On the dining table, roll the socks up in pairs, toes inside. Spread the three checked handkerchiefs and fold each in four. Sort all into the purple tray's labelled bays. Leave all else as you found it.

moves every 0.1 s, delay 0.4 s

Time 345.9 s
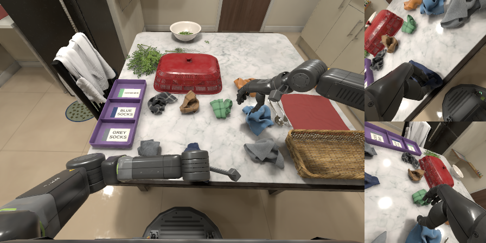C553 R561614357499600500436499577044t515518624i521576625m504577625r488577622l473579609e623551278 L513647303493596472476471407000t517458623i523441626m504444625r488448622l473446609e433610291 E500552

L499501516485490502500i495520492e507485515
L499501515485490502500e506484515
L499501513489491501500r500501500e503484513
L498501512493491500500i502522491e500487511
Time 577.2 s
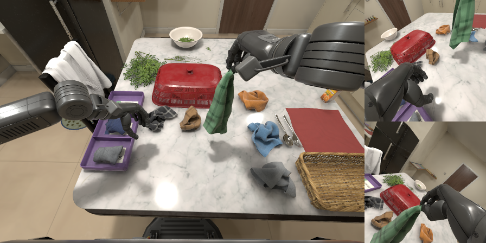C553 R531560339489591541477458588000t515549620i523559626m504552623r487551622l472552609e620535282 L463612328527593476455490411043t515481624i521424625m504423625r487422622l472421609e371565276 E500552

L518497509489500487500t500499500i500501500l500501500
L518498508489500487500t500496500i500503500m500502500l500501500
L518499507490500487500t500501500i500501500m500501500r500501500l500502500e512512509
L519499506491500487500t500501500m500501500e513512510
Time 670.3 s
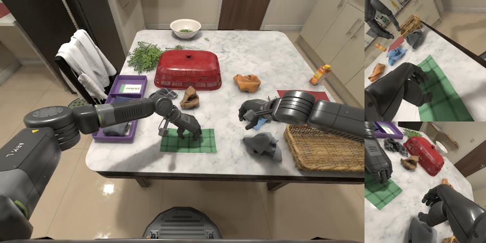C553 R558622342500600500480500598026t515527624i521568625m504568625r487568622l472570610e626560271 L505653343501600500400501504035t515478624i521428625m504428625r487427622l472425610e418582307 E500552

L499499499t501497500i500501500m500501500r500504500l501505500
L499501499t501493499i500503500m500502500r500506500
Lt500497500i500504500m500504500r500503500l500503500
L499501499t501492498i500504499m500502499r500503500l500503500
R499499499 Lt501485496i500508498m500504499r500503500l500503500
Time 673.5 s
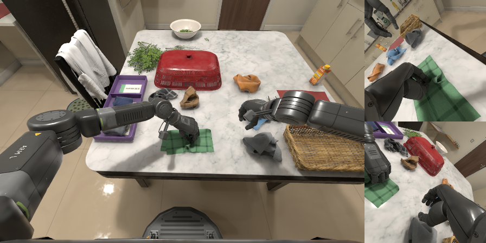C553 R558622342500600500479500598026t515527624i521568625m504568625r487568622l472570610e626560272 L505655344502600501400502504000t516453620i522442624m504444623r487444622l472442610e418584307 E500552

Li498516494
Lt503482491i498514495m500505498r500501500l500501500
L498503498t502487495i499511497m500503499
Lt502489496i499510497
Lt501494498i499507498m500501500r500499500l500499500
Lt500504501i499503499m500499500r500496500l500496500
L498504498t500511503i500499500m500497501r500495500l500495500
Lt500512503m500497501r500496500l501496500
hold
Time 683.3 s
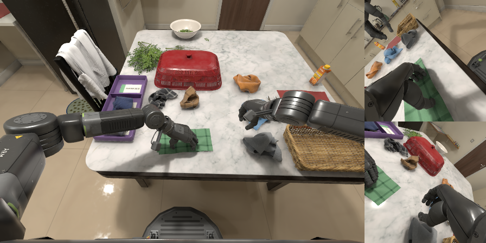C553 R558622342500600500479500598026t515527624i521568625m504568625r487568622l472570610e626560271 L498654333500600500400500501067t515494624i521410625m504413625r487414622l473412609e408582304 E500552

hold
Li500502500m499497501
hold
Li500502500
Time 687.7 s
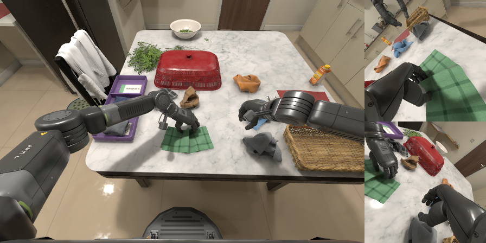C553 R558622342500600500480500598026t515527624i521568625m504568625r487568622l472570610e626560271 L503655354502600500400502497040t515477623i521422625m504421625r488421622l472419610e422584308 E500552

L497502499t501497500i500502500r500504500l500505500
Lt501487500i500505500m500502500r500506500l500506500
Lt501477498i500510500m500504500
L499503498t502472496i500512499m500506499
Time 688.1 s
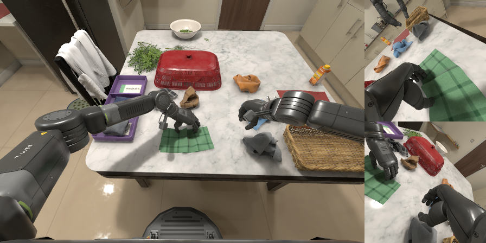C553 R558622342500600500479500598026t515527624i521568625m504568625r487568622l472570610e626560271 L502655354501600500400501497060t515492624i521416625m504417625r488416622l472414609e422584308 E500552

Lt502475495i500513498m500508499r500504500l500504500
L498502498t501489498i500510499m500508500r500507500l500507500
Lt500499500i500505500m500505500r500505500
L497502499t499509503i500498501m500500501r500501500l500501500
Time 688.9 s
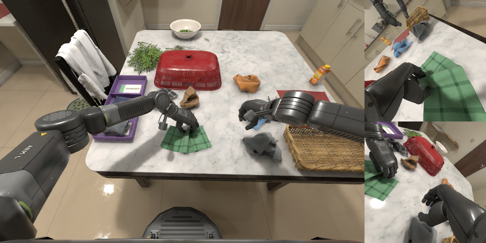C553 R558622342500600500480500598026t515527624i521568625m504568625r487568622l472570610e626560271 L502655354502600500400502497018t516463621i521432624m504428624r488428622l472426609e422585308 E500552

Lt499513502i500496501
Lt500511501m499500500
Lt500502501i500501500m500501500r500504500l500503500
Lt501491499i500505499m501503499r500505500l500505500
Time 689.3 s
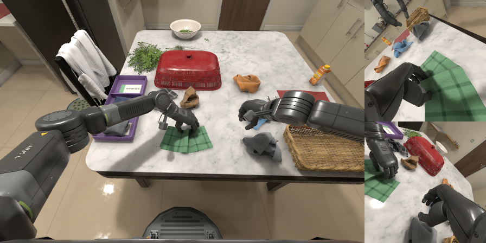C553 R558622342500600500479500598026t515527624i521568625m504568625r487568622l472570610e626560272 L503655355502600500400502497036t515476623i521425625m504424625r488424622l472422609e422584308 E500552

L497503498t501481497i500510499m501505499
Lt502474494i500513498m500506499
L499502498t503474492i500514497m500508498r500503500l500503500
Lt501486496m500507499r500505500l500505500
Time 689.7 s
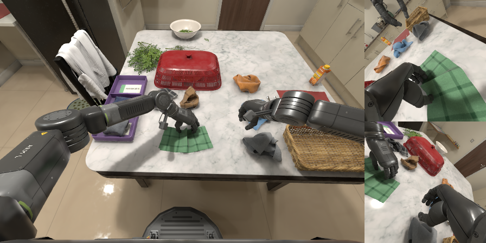C553 R558622342500600500480500598026t515527624i521568625m504568625r487568622l472570610e626560272 L503655355501600501400501497044t515483625i521422626m504424625r488426622l472423609e422584308 E500552

L498501499t500500501i500503500r500506500l500506500
L498501499t499508504i500499501m500501501r500505500l501505500
L498502499t499509504r500505500l501504500
Lt499508503i500497501m500500501l500503500
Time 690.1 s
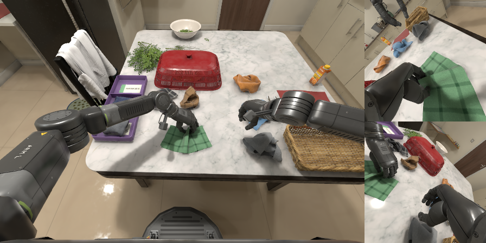C553 R558622342500600500479500598026t515527624i521568625m504568625r487568622l472570610e626560271 L502655354501600500400501497005t517455618i521437623m504432623r488430622l472428609e422585308 E500552

Lt499506502i500497502
L498503499t499505502
Lt499505501i500497501m500499501
L498503499t500507501i500495501m500498501r500498500l500498500
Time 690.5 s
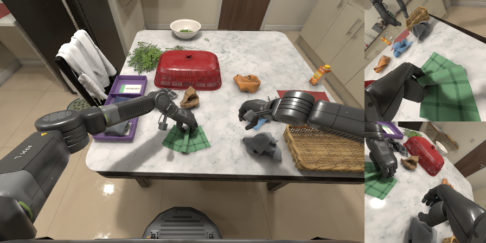C553 R558622342500600500480500598026t515527624i521568625m504568625r487568622l472570610e626560272 L502655354502600500400502497010t516462622i521438623m504435624r488437622l473435609e422585308 E500552

Lt500510501i500494501m500497501r500495500l500495500
Lt500510502i500494501r500494500l500494500
L498502499t500509502i500494501m500497501
Lt500508502i500495501m500497501
Lt500508502i500496501
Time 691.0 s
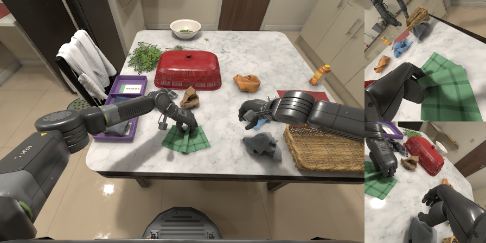C553 R558622342500600500479500598026t515527624i521568625m504568625r487568622l472570610e626560272 L502655355502600500400502497017t515467623i521437624m504434624r488436622l472433609e422585308 E500552

Lt500508501m500498501
Lt500508501
Lt500508501
Li501499501m499499500
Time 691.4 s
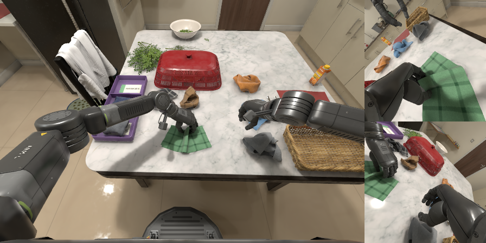C553 R558622342500600500479500598026t515527624i521568625m504568625r487568622l472570610e626560272 L502655355502600500400502497024t515471624i521432625m504432625r488432622l472430609e422585308 E500552

hold
L500499499501501501500
L501498497502502503500m500501500
L502496495503504505500t500502501i500500499
L502495493504504506500t500496500
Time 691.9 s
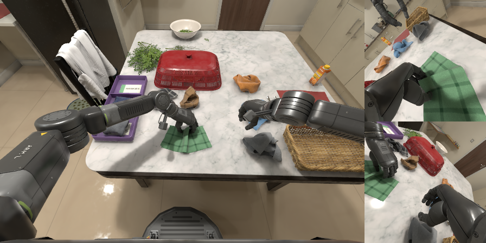C553 R558622342500600500480500598026t515527624i521568625m504568625r487568622l472570610e626560272 L502655355502600501400502497030t515476624i521431626m504431625r488432622l472429609e422584308 E500552

L502495492505504506500t500495499
L501496491506504506500i500501500
L500498490506504506500t500498499
L500499489506504506500t500499500
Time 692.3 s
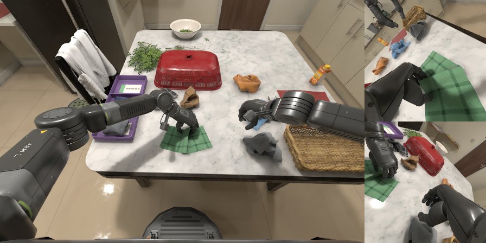C553 R558622342500600500479500598026t515527624i521568625m504568625r487568622l472570610e626560271 L503654353497600504400497501034t515480625i522431626m503431625r488432622l472429609e422583308 E500552

L500500487506503505500
L501499485507503505500
L500499482507504505500
L500499481506504506500e500491503
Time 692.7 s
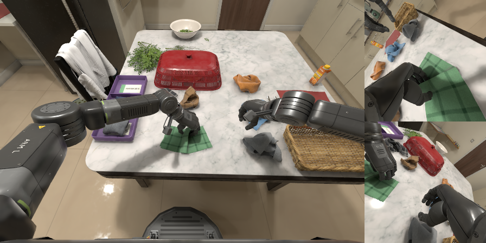C553 R558622342500600500480500598026t515527624i521568625m504568625r487568622l472570610e626560271 L503653350488599512401488506028t515475624i521432625m503432625r488431622l472429609e422579310 E500552

L500499483505503505500
hold
L500500496
L499499499
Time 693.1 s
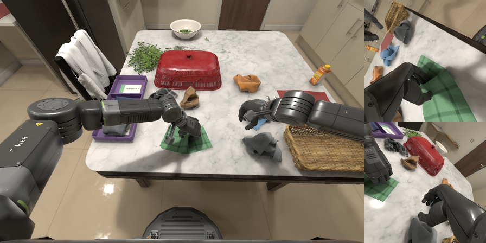C553 R558622342500600500480500598026t515527624i521568625m504568625r487568622l472570610e626560271 L503653344482596522403480509028t515475624i521432625m503432625r488431622l472429609e421577311 E500552

L499499499500500500500
Lt500498500i499501500m501502500r500502500l500502500
L499498499499500498500t500496500r500506500l500506500
L499496499497500495500t500499500r500502500l500501500
L499496500497500495500t500498500i500501500r500503500l501503500
Lt500490497i500505499m500503499r500503500l501504500
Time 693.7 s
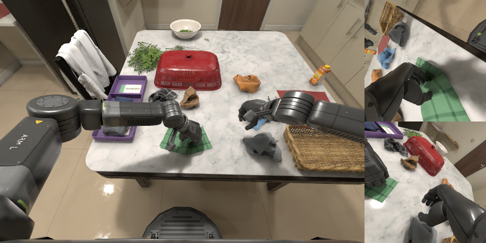C553 R558622342500600500480500598026t515527624i521568625m504568625r487568622l472570610e626560271 L503653341479594526404476510028t515475624i521432625m504432625r488432622l472429609e421575311 E500552

Lt500496500i500503500m500504500l500503500
L499500499500500499500t500497500i500504500m500505500r500503499l500503500
Lm500504500r500502500l500502500
L498499499500500499500t500497500i500504500m500505500r500503500l500504500
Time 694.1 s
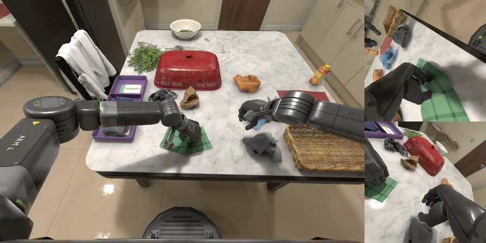C553 R558622342500600500479500598026t515527624i521568625m504568625r487568622l472570610e626560271 L504652341483596523403481511024t515472624i521433625m504433625r488435622l472433609e419576311 E500552

L499499499500500499500i500504500m500505500r500503500
Lt500497500i500504500m500505500r500504500l500504500
L499499499500500499500t500497500i500504500m500505500r500505500l500505500
L499499500500500498500t500497500i500504500m500505500r500505500l500505500
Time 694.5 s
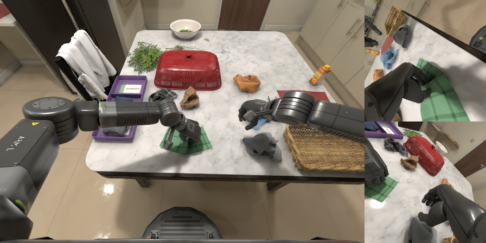C553 R558622342500600500480500598026t515527624i521568625m504568625r487568622l472570610e626560271 L504653341485596523402482511013t515467624i521438625m504439625r488439622l473438609e418576310 E500552

Lt500497500i500504500m500505500r500506500l500505500
L499499499t500497500i500505500m500505500r500505500l500505500
Lt500496500i500505500m500505500r500506500l500505500
Lt500495500i500506499m500505499
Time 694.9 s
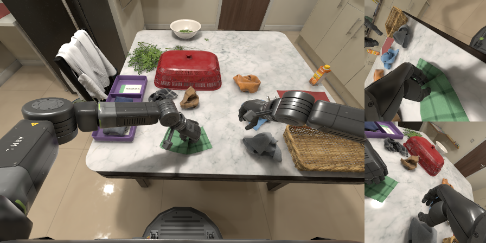C553 R558622342500600500480500598026t515527624i521568625m504568625r487568622l472570610e626560271 L503653341486596523402483511003t515463624i521443625m504446625r488445622l472443609e418577310 E500552

Lt500493500i500507499l501502500
Lt501487496i500507498m500505498
Lt502474490i499514495m500509496
Lt504463482i498520491m501512494
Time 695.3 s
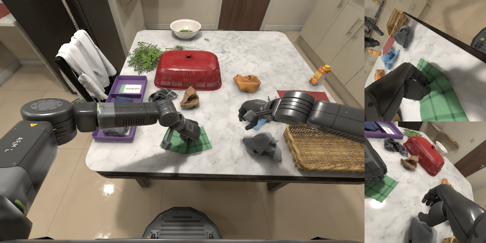C553 R558622342500600500480500598026t515527624i521568625m504568625r487568622l472570610e626560271 L503653341487597523402484511000t515463625i521447626m504450627r488452622l472449609e418577310 E500552

Lt505462481m502512493
hold
hold
L500498500i498520491m503511494
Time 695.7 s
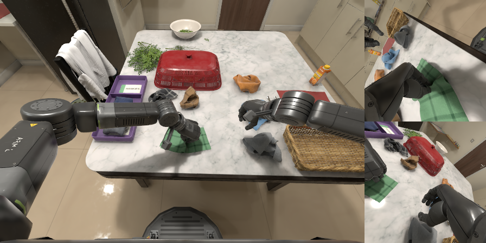C553 R558622342500600500480500598026t515527624i521568625m504568625r487568622l472570610e626560271 L503653341487597523402484511000t514462626i522450626m503451627r488453622l473451609e418577310 E500552

L499495500499499499500
L499491500498498499500
L498489500497498498500
L499488500497498498500
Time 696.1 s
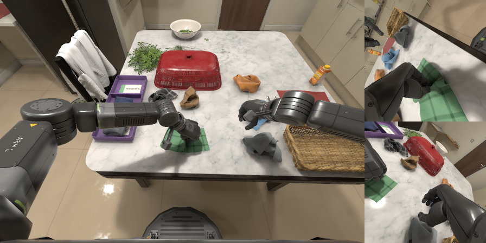C553 R558622342500600500479500598026t515527624i521568625m504568625r487568622l472570610e626560271 L503653341487597523402484511000t513462625i521449626m502452626r488453622l473451609e418577310 E500552

L498489500498499498500
L499488500498499498500
L498489500497498498500
L499490499
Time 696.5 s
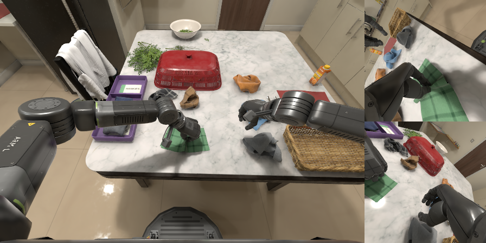C553 R558622342500600500479500598026t515527624i521568625m504568625r487568622l472570610e626560271 L503649341488597519401486509000t515462625i522449626m508451627r488453622l473451609e416575310 E500552

L499493499499499499500
hold
hold
hold
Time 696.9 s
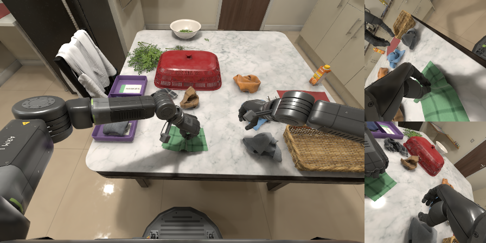C553 R558622342500600500479500598026t515527624i521568625m504568625r487568622l472570610e626560271 L503646342490598516401489508000t515462625i522449626m508451627r488453622l473451609e415574310 E500552

L498492500498499499500
L498485500496499498500
L497481501495499498500
L497481500495499498500e497491502
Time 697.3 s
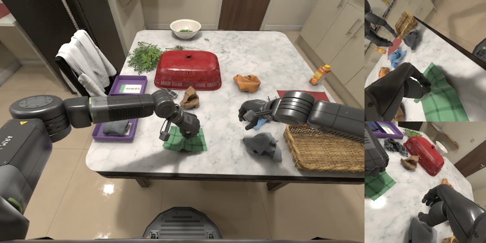C553 R558622342500600500480500598026t515527624i521568625m504568625r487568622l472570610e626560271 L503644342491598515401490507000t515462625i522449626m508451627r488453622l473451609e415574310 E500552

L497481500495498498500
L497482500495498498500
L497482500495498498500
L497482501495499498500
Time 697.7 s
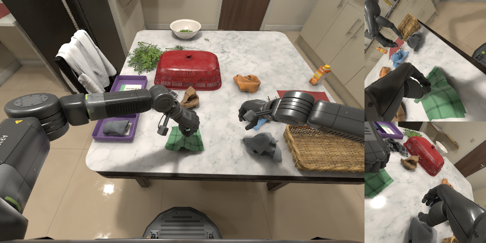C553 R558622342500600500480500598026t515527624i521568625m504568625r487568622l472570610e626560271 L503639342493599509400492506000t515462625i522449626m508451627r488453622l473451609e414573310 E500552

L497483501496499498500
L496484500497499499500
L496483500498498499500
L496483501498499499500
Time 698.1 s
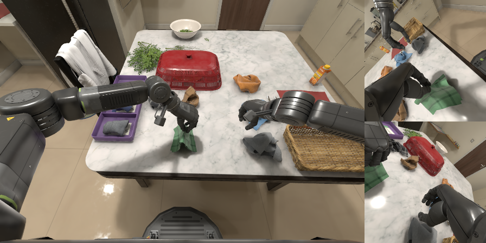C553 R558622342500600500479500598026t515527624i521568625m504568625r487568622l472570610e626560271 L502631342496600502400495504000t515462625i522449626m508451627r488453622l473451609e412569310 E500552

L496483502498499498500
L496484503498499498500
L495485502498498499500
L496486502e498491501
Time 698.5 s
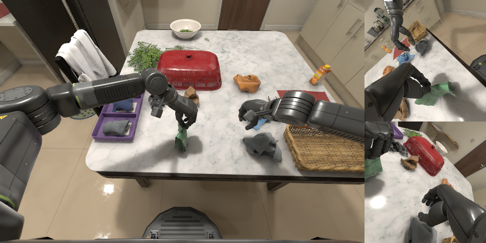C553 R558622342500600500479500598026t515527624i521568625m504568625r487568622l472570610e626560271 L501624342497600497400498502000t515462625i522449626m508451627r488453622l473451609e410567310 E500552

L497490501499499499500
hold
hold
hold
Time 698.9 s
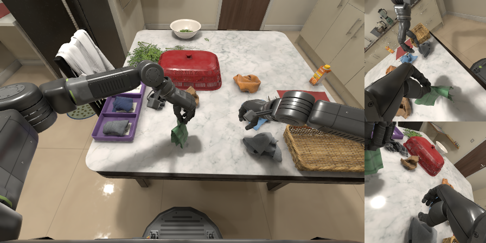C553 R558622342500600500480500598026t515527624i521568625m504568625r487568622l472570610e626560271 L499619343499600495400499501000t515462625i522449626m508451627r488453622l473451609e409565310 E500552

hold
hold
hold
L490496500500493500500
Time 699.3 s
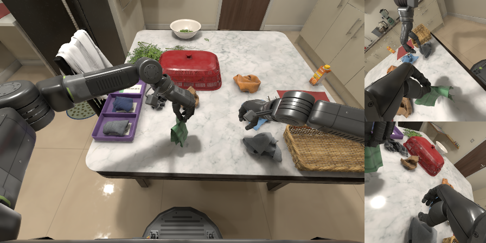C553 R558622342500600500480500598026t515527624i521568625m504568625r487568622l472570610e626560271 L499617344500600494400500500000t515462625i522449626m508451627r488453622l473451609e408564310 E500552

L481492500501486500500
L475490501501482500500
L474491501501481500500
L474492501500482500500
